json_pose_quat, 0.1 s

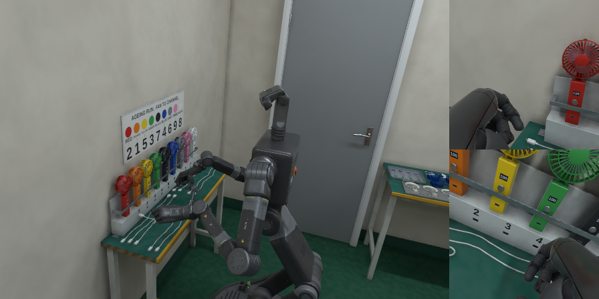R 483 -97 108, 1 27 -96, 100 -4 -1, 9, tips 17 29 107, 18 64 108, 6 44 75, -10 40 66, -22 39 60. L 437 248 163, 67 -33 -67, -66 -67 -34, 12, tips 17 -28 107, 17 -66 108, 7 -44 74, -10 -40 66, -22 -40 59. Base. Camera -198 1362 1023, 28 -88 -38, -94 -33 7
{"right": {"position": [0.483, -0.097, 0.108], "rotation": [0.098, -0.715, -0.685, -0.098], "gripper": 0.009, "thumb": [0.017, 0.029, 0.107], "index": [0.018, 0.064, 0.108], "middle": [0.006, 0.044, 0.075], "ring": [-0.010, 0.040, 0.066], "little": [-0.022, 0.039, 0.060]}, "left": {"position": [0.437, 0.248, 0.163], "rotation": [0.005, -0.817, 0.407, -0.409], "gripper": 0.012, "thumb": [0.017, -0.028, 0.107], "index": [0.017, -0.066, 0.108], "middle": [0.007, -0.044, 0.074], "ring": [-0.010, -0.040, 0.066], "little": [-0.022, -0.040, 0.059]}, "base": [0.000, 0.000, 0.000]}

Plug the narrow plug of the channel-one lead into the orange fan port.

{"right": {"position": [0.483, -0.096, 0.108], "gripper": 0.010, "index": [0.018, 0.063, 0.108], "middle": [0.006, 0.044, 0.074], "ring": [-0.011, 0.040, 0.066], "little": [-0.021, 0.039, 0.060]}, "left": {"position": [0.437, 0.249, 0.163], "rotation": [0.004, -0.816, 0.407, -0.409], "little": [-0.021, -0.039, 0.058]}, "base": [0.001, 0.057, 0.002]}
